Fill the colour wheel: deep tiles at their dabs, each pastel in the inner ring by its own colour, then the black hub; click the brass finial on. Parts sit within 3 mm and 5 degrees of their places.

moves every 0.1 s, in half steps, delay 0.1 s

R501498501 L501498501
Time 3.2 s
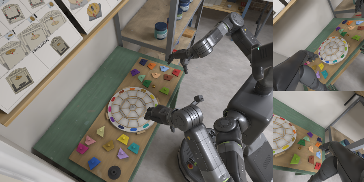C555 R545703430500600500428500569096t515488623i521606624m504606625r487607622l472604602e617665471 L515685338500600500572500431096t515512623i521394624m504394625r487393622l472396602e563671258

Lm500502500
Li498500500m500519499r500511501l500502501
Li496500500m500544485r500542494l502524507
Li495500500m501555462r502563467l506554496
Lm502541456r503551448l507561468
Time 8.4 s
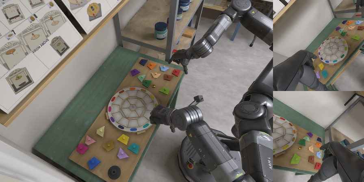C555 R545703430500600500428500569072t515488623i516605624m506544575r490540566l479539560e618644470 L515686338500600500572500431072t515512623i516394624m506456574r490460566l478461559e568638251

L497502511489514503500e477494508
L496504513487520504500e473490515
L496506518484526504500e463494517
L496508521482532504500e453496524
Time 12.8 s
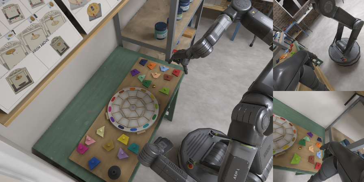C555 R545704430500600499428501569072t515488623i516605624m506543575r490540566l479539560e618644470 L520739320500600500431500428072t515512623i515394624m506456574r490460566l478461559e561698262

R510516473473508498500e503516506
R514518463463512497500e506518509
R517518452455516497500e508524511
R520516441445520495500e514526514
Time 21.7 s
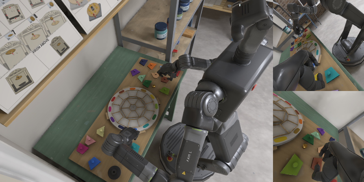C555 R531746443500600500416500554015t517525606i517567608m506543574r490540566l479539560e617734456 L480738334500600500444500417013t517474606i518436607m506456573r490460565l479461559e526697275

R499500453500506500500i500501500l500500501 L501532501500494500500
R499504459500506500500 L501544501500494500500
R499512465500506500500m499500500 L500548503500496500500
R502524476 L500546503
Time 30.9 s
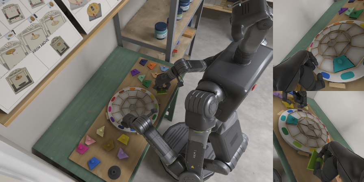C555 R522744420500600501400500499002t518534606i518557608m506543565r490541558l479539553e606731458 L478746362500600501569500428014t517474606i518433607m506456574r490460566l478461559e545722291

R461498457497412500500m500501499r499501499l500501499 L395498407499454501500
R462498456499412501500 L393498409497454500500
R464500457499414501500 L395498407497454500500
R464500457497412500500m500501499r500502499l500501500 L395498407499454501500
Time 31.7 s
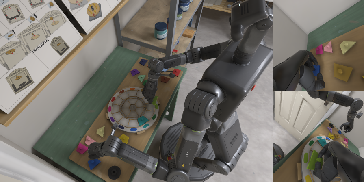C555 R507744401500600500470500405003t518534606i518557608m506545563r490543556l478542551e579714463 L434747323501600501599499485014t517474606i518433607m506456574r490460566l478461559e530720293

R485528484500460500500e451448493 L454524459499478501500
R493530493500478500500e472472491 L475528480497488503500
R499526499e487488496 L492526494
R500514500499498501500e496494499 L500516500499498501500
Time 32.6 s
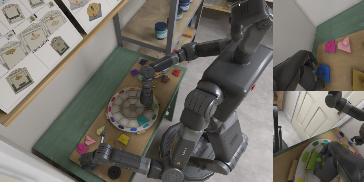C555 R504752397500600500496500400003t518534606i518557608m506545562r490543556l478542551e568703461 L425753315500600500600500499014t517474606i518433607m506456574r490460566l478461559e524721296

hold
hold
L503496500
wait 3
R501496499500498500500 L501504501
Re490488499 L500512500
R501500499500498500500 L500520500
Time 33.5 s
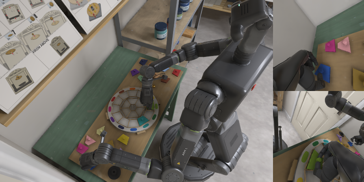C555 R504751397500600500496500400003t518534606i518557608m506545562r490543556l478542551e568703461 L425753314500600500600500499014t517474606i518433607m506456574r490460566l478461559e524721296

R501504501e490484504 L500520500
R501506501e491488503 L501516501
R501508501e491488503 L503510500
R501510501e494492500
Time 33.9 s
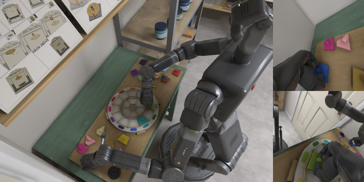C555 R503752397500600500497500400003t518534606i518557608m506545562r490543556l478542551e566700462 L425758314500600500600500499014t517474606i518433607m506456574r490460566l478461559e525722297

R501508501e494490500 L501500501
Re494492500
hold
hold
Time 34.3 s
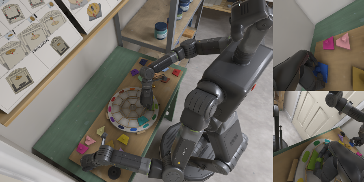C555 R504754397500600500497500400003t518534606i518557608m506545562r490543556l478542551e566699463 L425758314500600500600500499014t517474606i518433607m506456574r490460566l478461559e525722297

hold
Rt499504498i501494497 Lt500498500i500502500
Rt500501499i501498499 Lt500495500i500505500
Rt500499500i500501500
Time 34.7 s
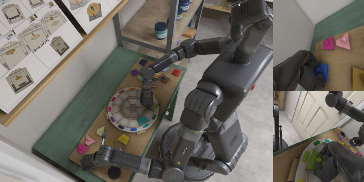C555 R504754397500600500497500400003t517534606i518557608m506545562r490543556l478542551e566699463 L425758314500600500600500499013t517473606i518433607m506456574r490460566l478461559e525722297

Ri500501500 Li500505500
Rt500497500i499501499 Li500505500
Rt500497500i499502499 Lt500498500i500505500
Rt500494500i499507499m500499502r500499501l500499501 Li501505500
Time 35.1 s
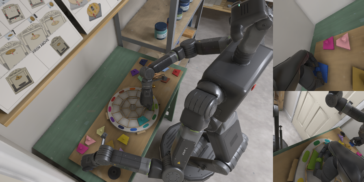C555 R503754397500600500497500400005t517532606i518559608m506545562r490543556l478542551e566699463 L425758314500600500600500499006t517469606i518439608m506456574r490460566l478461559e525722297

Rt500494500i499508500m500499506r500499502l500500503 Lt501497500i501505500
Rt500497500r500498506l500499504 Lt501500500i500501500
Rm500500506r500499504l501497504 Lt500498499i500502498m500500499r500500499l501500499
Rm500500506r500497504l501498505 Lt501495497i501504496m500500497r500500497l501500497
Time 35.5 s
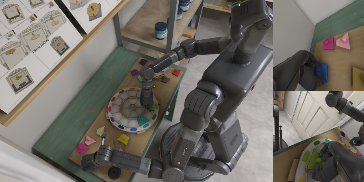C555 R504754397500600500497500400015t517526606i517567608m506544568r490541560l478541554e566699463 L425758314500600500600500499004t518468607i518442608m506456574r490460566l478461559e525722297

Rr500498503 Li501505496
R501496501m500500503r500499503l501500502 Lt500494497i501507497m500500497r500500497
R501486501l501500502 L503486500t500495498m500500497r500500497l501500498
R501472501m500500501r500500502 L506472503500502500500m500500497l501499498
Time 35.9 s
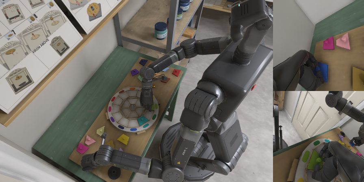C555 R503754397500600500497500400015t517526606i517568608m506544573r490539564l479539559e566699463 L425758314500600500600500499002t518466605i518443607m506456570r490460562l479461556e525722297

R501458501r500500502l500500501 L514450514500506500500m500500497r500500497l500500498
R503454503r500501501e490472513 L531438531500512500500m500500497r500500497l500500498
R501468516500510500500r500501501e498476521 L556436560500520500500
R500486534500522500500e514486531 L580446584500528500500m500500497r500499498l500499498
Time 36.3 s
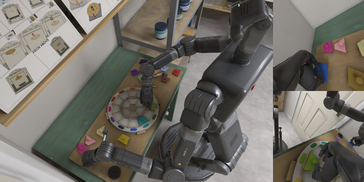C555 R503746397500600500497500400015t517526606i517568608m506544574r490540566l479539560e565696465 L429749318500600500600500494002t518466606i518443608m507456566r491460559l479461554e525721295

R498498566500542500500 L595468600500534500500
R496498593500560500500 L601486605500538500500
R493500613500572500500 L604498608500540497500m500499498r499499499l500499499
R492500614499574501500 L602500607500538497500
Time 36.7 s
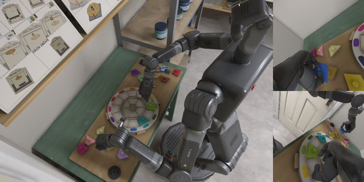C555 R503745411500600500465500406015t517526606i517568608m506544574r490540566l479539560e572694475 L447744337499600499596501471002t518466606i518443608m507456564r491459557l479460552e533722294

R492500617500576500500 L604502608501538499500
R492500614500576500500 L602502604501538499500r500499499l500499499
R493504607500572500500 L595506597501536499500
R495512592500562500500e544500527 L580514584501530499500
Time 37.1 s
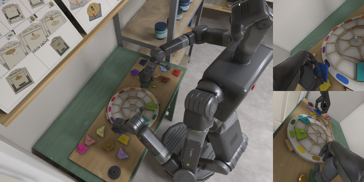C555 R501746434500600500423500436015t517526606i517568608m506544574r490540566l479539560e585693487 L467744358500600499585500447002t518466606i518443608m507455563r490458556l478458551e539724294

R497522565500544500500e528504514 L557526561501522499500
R498530541500528500500 L536532540500514500500
R500530520 L520530520
R500524508 L507522507
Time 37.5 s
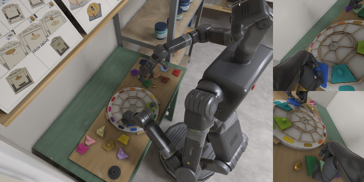C555 R500751446500600499408500460015t517526606i517568608m506544574r490540566l479539560e592694490 L478749369500600499577500436002t518466606i518443608m507455563r490458556l478458551e543726296

L501512501
L501504501
hold
hold
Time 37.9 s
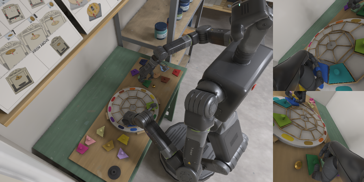C555 R500753446500600500408500460015t517526606i517568608m506544574r490540566l479539560e592696489 L478752369500600500577500436002t518466606i518443608m507455563r490458556l478458551e544726297

R503508500 L501500501500504500500
R503516500 L500502500
R503522500 L500506500500504500500
R501520501 L501508501
R500518500 L501510501
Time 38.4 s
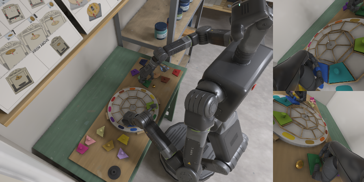C555 R500755446500600500408500460015t517526606i517568608m506544574r490540566l479539560e592697489 L478752369500600500576500435002t518466606i518443608m507455563r490458556l478458551e544726296

R500512500 L501508501
R501506501
hold
hold
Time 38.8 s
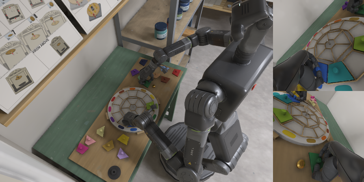C555 R500758446500600500408500460015t517526606i517568608m506544574r490540566l479539560e592698488 L478754369500600500575500434002t518466606i518443608m507455563r490458556l478458551e545726296

L501500501
hold
Rt500505500i501495500 Lt500498499i501503499
Lt500501500i500501500
Ri500495500 Li500499500
Ri500495500 Lt500502500i500499500
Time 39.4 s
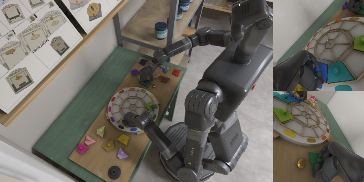C555 R500758446500600500408500460010t517529606i518564608m506544574r490540566l479539560e592699488 L478754369500600500575500434003t518466606i519442608m507455563r490458556l478458551e545726296

Rt500501500i500495500 Lt500502500i500498499
Rt500502500i501495500 Lt500503500i500497500
Rt500503500i501495500 Lt500508501i499491500m500501504r500500503l500502503
Rt500504500i500499500 Lt500506501m500501506r500501504l500501503
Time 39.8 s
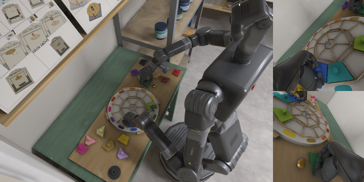C555 R500758446500600500408500460004t517532607i518559608m506544574r490540566l479539560e592699488 L478754369500600500575500434008t518470606i518439608m507455563r490458556l478458551e545726296

Rt500501499i500498498 Lt500503500i499495500m500500506r500503504l501502506
Rt501503498i501496497m500500498r500500498l500500498 Lm500500506r500501505l500500504
Rt501504497i501493496m500500497r500500497l501500497 Lm500500506l500500503
Rm500500497 Lr500500504l500500502
